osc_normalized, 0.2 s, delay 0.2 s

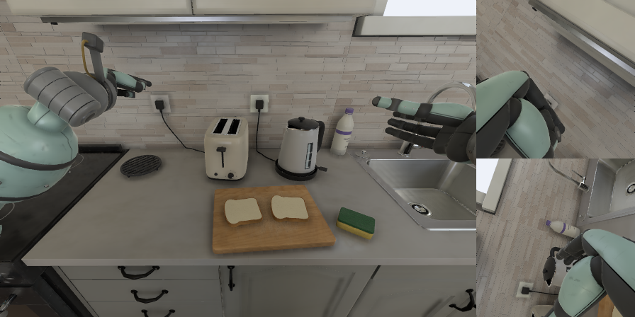R 533 -136 388, 64 77 2, 71 -58 -39, 96, tips 15 -12 123, 21 106 124, 4 106 125, -13 107 122. L 559 377 403, 92 -29 -26, -33 -93 -14, 0, tips 21 -44 81, 17 -47 124, 6 -43 74, -10 -40 66. Camera 135 25 493, 83 24 -51, 28 -96 0

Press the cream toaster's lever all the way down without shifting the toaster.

[0.000, 0.000, 0.000, 0.000, 0.000, 0.000, -1.00, 0.000, 0.000, 0.000, 0.000, 0.000, 0.000, 0.000, 0.000, 0.000, 0.000, 0.000, 0.000, 0.114, -0.100, -0.131, 0.217, 0.062, -0.058, 1.00, 0.000, 0.000, 0.000, 0.000, 0.000, 0.000, 0.000, 0.000, 0.000, 0.000, 0.000, 0.000]
